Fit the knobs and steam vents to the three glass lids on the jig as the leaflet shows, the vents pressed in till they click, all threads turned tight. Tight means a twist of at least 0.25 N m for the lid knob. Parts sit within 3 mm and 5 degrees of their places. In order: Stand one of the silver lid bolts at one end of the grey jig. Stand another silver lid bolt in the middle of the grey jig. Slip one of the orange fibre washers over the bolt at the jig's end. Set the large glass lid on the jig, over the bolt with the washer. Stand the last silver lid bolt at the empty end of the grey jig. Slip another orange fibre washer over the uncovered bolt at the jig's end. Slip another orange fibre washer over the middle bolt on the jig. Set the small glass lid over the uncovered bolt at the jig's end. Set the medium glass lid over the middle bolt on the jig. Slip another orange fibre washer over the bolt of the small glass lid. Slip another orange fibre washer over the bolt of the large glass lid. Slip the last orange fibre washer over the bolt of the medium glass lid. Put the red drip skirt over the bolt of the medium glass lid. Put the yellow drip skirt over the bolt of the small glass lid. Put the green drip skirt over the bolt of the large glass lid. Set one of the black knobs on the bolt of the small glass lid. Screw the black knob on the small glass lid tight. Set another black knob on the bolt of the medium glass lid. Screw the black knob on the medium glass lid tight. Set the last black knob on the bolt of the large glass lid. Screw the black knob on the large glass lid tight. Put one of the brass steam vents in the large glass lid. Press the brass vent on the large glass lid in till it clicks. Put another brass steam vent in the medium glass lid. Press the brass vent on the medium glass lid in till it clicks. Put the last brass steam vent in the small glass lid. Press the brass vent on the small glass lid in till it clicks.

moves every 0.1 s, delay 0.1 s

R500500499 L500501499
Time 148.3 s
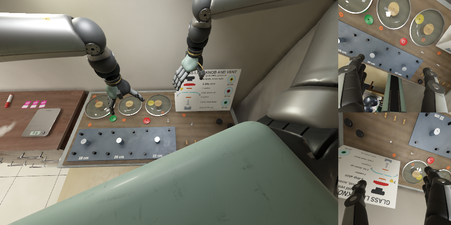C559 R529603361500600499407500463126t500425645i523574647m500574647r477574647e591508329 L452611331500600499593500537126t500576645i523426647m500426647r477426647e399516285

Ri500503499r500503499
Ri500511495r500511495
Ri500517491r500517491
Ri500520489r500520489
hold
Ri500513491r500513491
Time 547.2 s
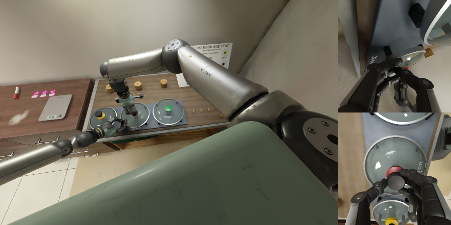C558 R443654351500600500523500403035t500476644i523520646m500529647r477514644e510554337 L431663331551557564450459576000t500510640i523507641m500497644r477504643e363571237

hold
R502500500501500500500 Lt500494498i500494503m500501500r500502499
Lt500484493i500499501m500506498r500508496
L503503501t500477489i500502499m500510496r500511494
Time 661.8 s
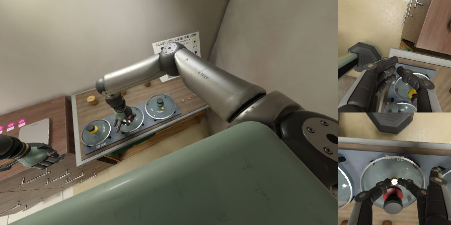C559 R439659332498600499417498445012t500484644i523586642m500514646r477585643e507556335 L366644276500600500445500583000t500513642i523498645m500495647r477498645e358546209

Rt500499499m500501499 Lt500482491i500508496m500511495r500508496
Lt500491496i500501500m500508496r500501500
R501499499t500499500i500504498m500501500r500506496 Lt500500499i500495503m500506498r500495503
R501496499 Lt500507502i500492504m500503499r500492504
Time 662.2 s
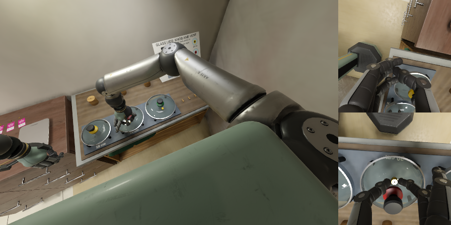C559 R439659332498600499417498445015t500482644i523587641m500515646r477582644e507556335 L366644276500600500445500583000t500505640i523508641m500494647r477508641e358546209

R501493499 Lt500509503i500492504m500501500r500492504
R501492500i500506496m500501501r500506496 Li500494503r500494503
R501493500t500499501i500508494m500502501r500511493 Lt500502501i500498501m500502499r500498501
Rr500517488 Lt500490496i500504498m500507497r500504498
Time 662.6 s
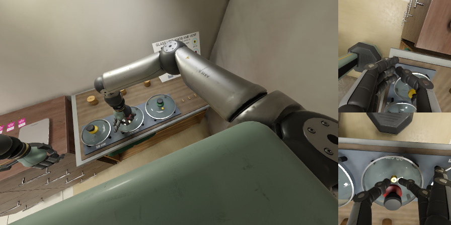C559 R439656332498600499417498445017t500482644i523591639m500516646r477583644e508554335 L366644276500600500445500583000t500512642i523499645m500495647r477499645e358546209

R501499499i500506495r500514490 Lt500481490i500510495m500512494r500510495
Rt500499500i500505496r500507494 Lt500480489i500510494m500512494r500510494
Ri500504496r500504496 Lt500487494i500505498m500510496r500505498
Rr500505495 Lt500496498i500498501m500507497r500498501
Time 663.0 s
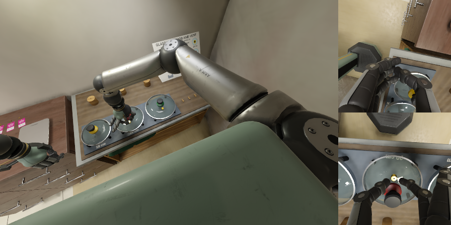C559 R439655331498600499417498445019t500481645i523598633m500517647r477597634e508553335 L366644276500600500445500583000t500506640i523506642m500495646r477506642e358546209

Ri500504496 Lt500503501i500493504m500504499r500493504
Ri500504496 Lt500509503i500491504m500501500r500491504
Ri500504496
Rt500502500i500504496m500497500 Li500495502
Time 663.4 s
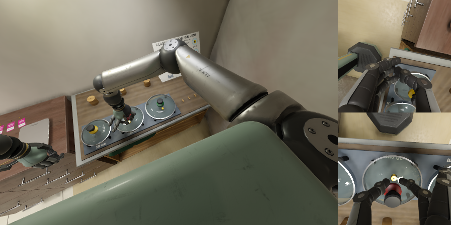C559 R439655331498600499417498445020t500480645i523598633m500517647r477602629e508553335 L366644276500600500445500583000t500508641i523502644m500494647r477502644e358546209

Rt500504500m500495500 Lt500496499i500501500m500505498r500501500
Rm500495500 Lt500485494i500507497m500510496r500507497
Rt500504500m500495500 Lt500478489i500511495m500513494r500511495
Rt500504500m500495500 Lt500482491r500508496
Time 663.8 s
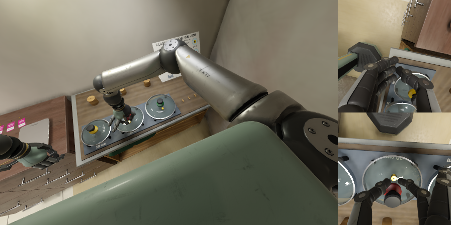C559 R439655331498600499417498445014t500483645i523598633m500514647r477602629e508553335 L366644276500600500445500583000t500510642i523500645m500496646r477500645e358546209

Rt500504500m500495500 Lt500491495i500502499m500508496r500501499
Rt500504500m500495500 Lt500500499i500495502m500506497r500495502
Rt500504500m500495500 Lt500506502i500491504m500503499r500491504
Rt500504500m500495500 Lt500509502i500491504m500501499r500492504
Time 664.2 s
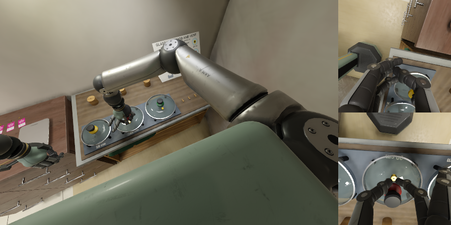C559 R439655331498600499417498445004t500487645i523598633m500509647r477602629e508553335 L366644276500600500445500583000t500505640i523507642m500494647r477506642e358546209

Rt500504501 Lt500507502m500501500r500494503
Rt500504500 Lt500502500i500498501m500502499r500498501
Rt500505500 Lt500490496i500504498m500507497r500505498
Rt500506497i500504497m500490495r500499501 Lt500481490i500510495m500512494r500510495
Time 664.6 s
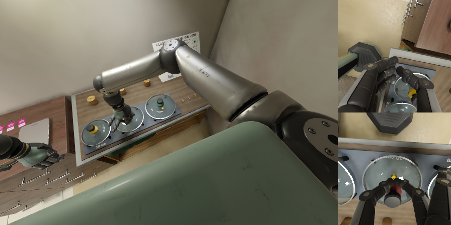C559 R439655331498600499417498445000t500490645i523598633m500506647r477602629e508553335 L366644276500600500445500583000t500513642i523499645m500495647r477498646e358546209

Rt500503498i500499500m500493497r500496503 Lt500480490i500510495m500512495r500510495
Ri500499501m500494497r500496504 Lt500487494i500505498m500510496r500505498
R501502500i500497502m500494497r500496504 Lt500496498i500498501m500507497r500498501
R501503500t500503499i500495504r500496503 Lt500503501i500493503m500504498r500493503
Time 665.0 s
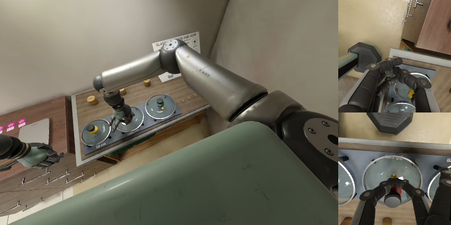C559 R439655331498600499417498445000t500491645i523598633m500505647r477600631e508553335 L366644276500600500445500583000t500505640i523507641m500494647r477508641e358546209

R501503500i500497503r500494505 Lt500509503i500491504m500501499r500490504
R502503500i500496503r500495504 Lm500501500
R502502499i500499501r500495504
Ri500501499m500495498r500497502 Lt500496499i500501500m500504499r500502500
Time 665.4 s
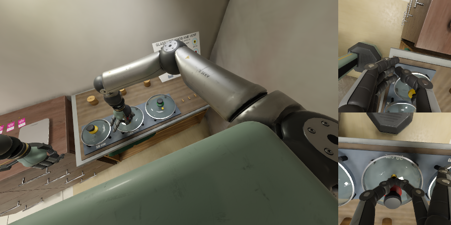C559 R439656332498600499417498445000t500491645i523595636m500505647r477595636e508554335 L366644276500600500445500583000t500511642i523500645m500494647r477499645e358546209

Rr500499500 Lt500485493i500507497m500510496r500508497
Rr500499500 Lt500478489i500511495m500513494r500511495
R501501500t500503499r500499500 Lt500482490i500508495m500511494
R501503500 Lt500492496i500502499m500508496r500501499
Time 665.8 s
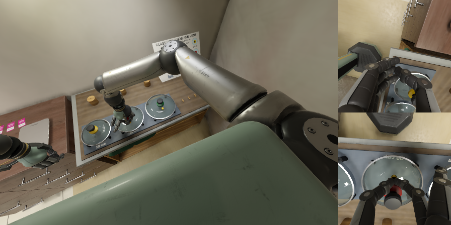C559 R439656332498600499417498445000t500491645i523593637m500505647r477592637e508554335 L366644276500600500445500583000t500507641i523504643m500496647r477504643e358546209

R501504499m500496498 Lt500500499i500495502m500506497r500495502
R502505499t500502498 Lt500507502i500491505m500503499r500491504
R502507499t500505498m500493497r500501500 Lt500509503i500491505m500501500r500492504
R502508500t500514492m500479488 Li500494503r500494503
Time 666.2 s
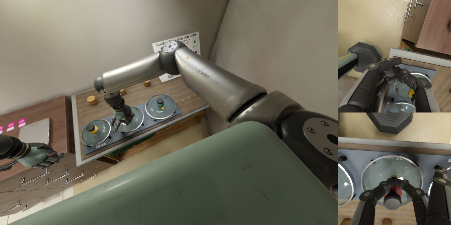C559 R439657332498600499417498445000t500491645i523593637m500504646r477591638e507555335 L366644276500600500445500583000t500507640i523504643m500494647r477503643e358546209

R502508500t500523487i500501499m500467478r500497502 Lt500502501i500498501m500502499r500498501
R502509500t500525486i500499501m500464475r500493504 Lt500490496i500505498m500507497r500504498
R502510500i500498501r500493504 Lt500481490i500510495m500512494r500510495
Rt500525486i500498501r500493504 Lt500480489i500511494m500512494r500511495
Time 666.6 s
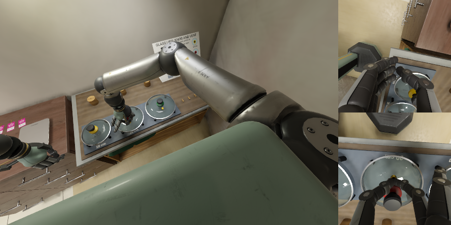C558 R438657332498600499417498445000t500491644i523591638m500503645r477589639e507555335 L366644277500600500445500583000t500511642i523499646m500496646r477499645e358547209

Rr500493504 Lt500487493i500505497m500510495r500505497
Ri500496503m500465476r500493503 Lt500496498i500498501m500507497r500498501
Ri500495503 Lt500503502i500493504m500504499r500493504
R502507499t500523487m500467478r500499501 Lt500509503i500490505m500501500r500490505
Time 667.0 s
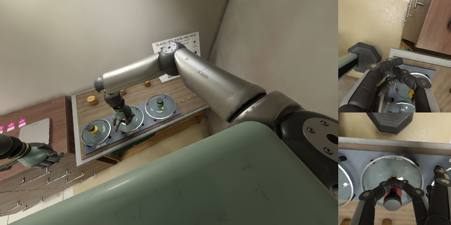C558 R438657332498600499417498445000t500491644i523589640m500502645r477581644e507555335 L366644277500600500445500583000t500505640i523507641m500494647r477507641e358547210

R502502499t500511494i500503497m500483490r500509496
R504494500t500494499i500510493m500507499r500518490
R508484502t500486501i500513491m500519502e508486506 Lt500496498i500502499m500505498r500502499
R517480506t500486501i500513491m500519502r500512491e516482511 Lt500485493i500508496m500510495r500508496
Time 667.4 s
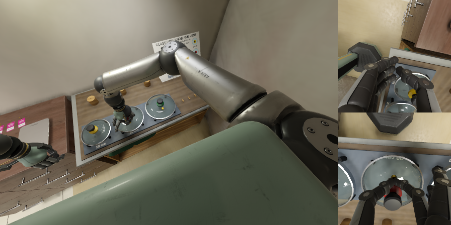C559 R439656332498600499417498445000t500490644i523588640m500503645r477586641e508554335 L366644276500600500445500583000t500512642i523498646m500494647r477498646e359546209

R533486512500501500500i500510492m500515502r500507494 Lt500479489i500511494m500513493r500511494
R545493518500502500500i500506495r500507494 Lt500483491m500511494
R550496521 Lt500492496i500501499m500509496r500501499
R551496521499501500500 Lt500500501i500495503m500506498r500495503
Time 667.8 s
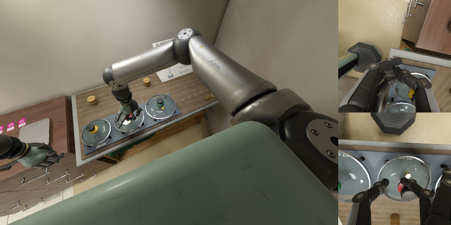C559 R452650337498600499416498446026t500478645i523602630m500521647r477599632e520549342 L366644276500600500445500583000t500505639i523507641m500494646r477507641e359546209

R550496520499502500500e547491513 Lt500506503i500491505m500503500r500491505
R549496520e546490510 Lt500509503i500491504m500501500r500491504
R550497521500501500500e547491507 Li500494503r500494503
R550500521500502500500 Lt500503500i500498501m500502499r500498501
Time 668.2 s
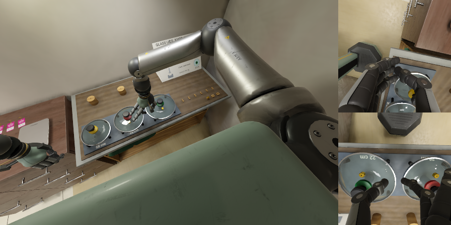C559 R473648346498600499415497448028t500477645i523603629m500522646r477602629e542545348 L366644276500600500445500583000t500509642i523501645m500494647r477501645e358546209

R551503521500502499500 Lt500491496i500505498m500507497r500505498
R550503521 Lt500480490i500510495m500512494r500510495
R549503521500501500500 Lt500479489i500511494m500512494r500511494
R550504520500502500500 Lt500487493i500505497m500510495r500505497
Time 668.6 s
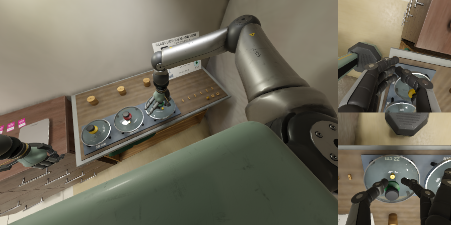C559 R494648355498600499414498449028t500477645i523603629m500522646r477602629e562544348 L366644276500600500445500583000t500508641i523502644m500496646r477502644e358546209

R550505520e539497492 Lt500496498i500498501m500507497r500498501
R550505520501502499500e536496491 Lt500504501i500493504m500505498r500493504e500499502
R549504520e533497490 Lt500509503i500490505m500501500r500490505
R549505521500502500500 Lt500508503
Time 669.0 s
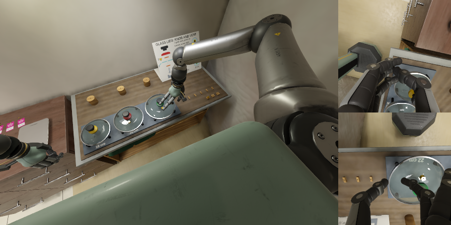C559 R516649364498600499412498452028t500477645i523603629m500522646r477602629e580543345 L366643276500600500445500583000t500506640i523505642m500494647r477505642e358546209

R550507521500502500500
R548507520500502500500 Lt500496498i500501499m500505498r500502499
R545507518 Lt500485493i500508496m500510495r500508496
R542509516 Lt500478488i500511494m500513493r500511494
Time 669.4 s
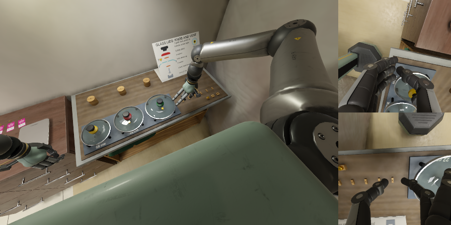C559 R537652373498600499411498454028t500477645i523603629m500522646r477602629e594544339 L366644276500600500445500583000t500513643i523498646m500495647r477498646e358546209

R540510516500501499500e513501493 Lt500483491i500508496m500511495r500508496
R540511517e512501495 Lt500492496i500501500m500509497r500501500
R540510517501501500500e511502493 Lt500501500i500495503m500506498r500495503
R541511516e511506493 Lt500506502i500492504m500503499r500492504e500501500
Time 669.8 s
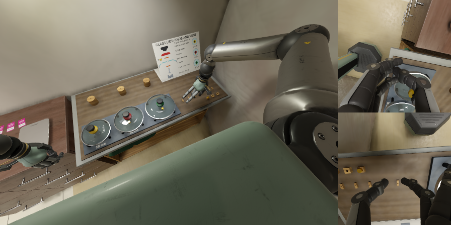C559 R555656380498600498411498455028t500477645i523603629m500522646r477602629e600546335 L366644276500600500445500583000t500505640i523507641m500494647r477508641e358546209

R540510516e510510495 Lt500509503i500492504m500501500r500492504
R539511516500501499500e506510496
R537513514e501507499 Lt500503501i500498501m500502499e499498502
R528512512 Lt500491496i500504498m500507497r500504498
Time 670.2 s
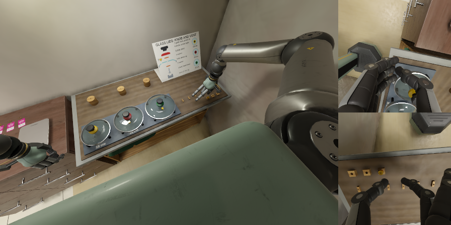C559 R573659387498600499410498456028t500477645i523603629m500522646r477602629e604548333 L366642276500600500445500583000t500512642i523499645m500494647r477499645e358546209

R516512507 Lt500481491i500510495m500512494r500510495
R505512500 Lt500479489i500510494m500512494r500511494
Lt500487493i500505497m500509495r500505497
Lt500496498i500498501m500507497r500498501
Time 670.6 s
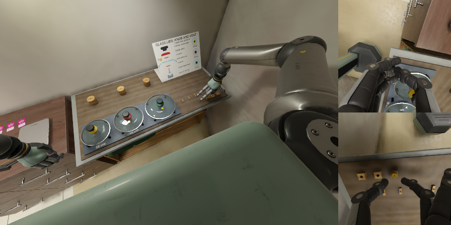C559 R580665391498600498410498456028t500477645i523603629m500522646r477602629e603551333 L366643276500600500445500583000t500506640i523506642m500495646r477506642e358546209

R500500499 Lt500503501i500493504m500505498r500493504
Lt500509503i500490505m500501500r500490505
Lt500508503
hold
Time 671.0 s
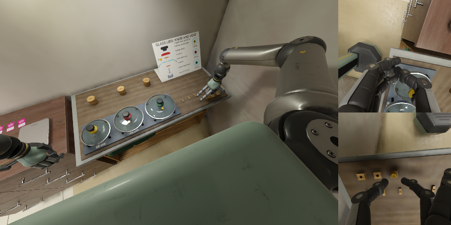C559 R580665391499600499410498456028t500477645i523603629m500522646r477602629e603551333 L366643276500600500445500583000t500508641i523502644m500494647r477502644e358546209

Lt500496498i500502499m500505498r500502499
Lt500485493i500508496m500510495r500508496
Lt500478489i500511494m500513494r500511494
Lt500483491i500508496m500511495r500508496
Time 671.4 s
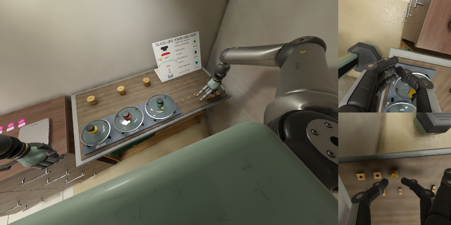C559 R580665391499600499410498456028t500477645i523603629m500522646r477602629e603551333 L366643276500600500445500583000t500510641i523500644m500496646r477501645e358546209

R500501499 Lt500492496i500501500m500509497r500501500
R499501499 Lt500500499i500495503m500506498r500495503
Lt500506502i500492504m500503499r500491504
Lt500509503i500492504m500501500r500492504
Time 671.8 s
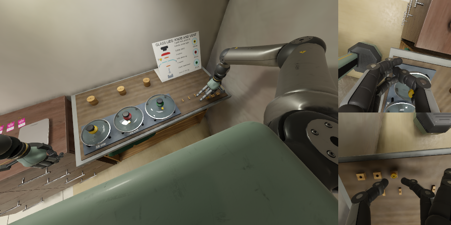C559 R580665391499600499410498457028t500477645i523603629m500522646r477602629e603552333 L366643276500600500445500583000t500505640i523506642m500494647r477506642e358546209

hold
Lt500502501i500498501m500502499r500498501
R501504499 Lt500490495i500505497m500508496r500505497
R500508499 Lt500480490i500510495m500513494r500510495
